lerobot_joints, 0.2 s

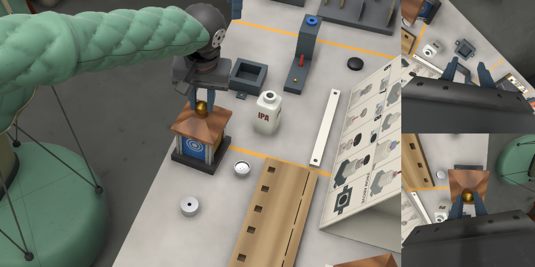R joints 139 25 -130 116 -54 62 148, 643 -47 963, 0 0 -100, -99 -14 0, 24. L joints 114 50 -92 117 -70 97 -86, 643 185 1042, 1 0 -100, -44 90 0, 46. Torso joints 481. Camera 886 -811 1873, -19 59 -78, 95 31 0
{"right_j1.pos": 138.6, "right_j2.pos": 25.4, "right_j3.pos": -130.4, "right_j4.pos": 116.5, "right_j5.pos": -54.3, "right_j6.pos": 61.7, "right_j7.pos": 148.1, "right_grip.pos": 22, "left_j1.pos": 113.8, "left_j2.pos": 49.6, "left_j3.pos": -92.2, "left_j4.pos": 117.1, "left_j5.pos": -69.8, "left_j6.pos": 96.7, "left_j7.pos": -85.8, "left_grip.pos": 42, "t1.pos": 480.8}

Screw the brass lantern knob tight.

{"right_j1.pos": 138.5, "right_j2.pos": 25.4, "right_j3.pos": -130.4, "right_j4.pos": 116.4, "right_j5.pos": -54.3, "right_j6.pos": 61.8, "right_j7.pos": 148.1, "right_grip.pos": 0, "left_j1.pos": 113.8, "left_j2.pos": 49.6, "left_j3.pos": -92.2, "left_j4.pos": 117.1, "left_j5.pos": -69.8, "left_j6.pos": 96.7, "left_j7.pos": -85.8, "left_grip.pos": 42, "t1.pos": 480.8}
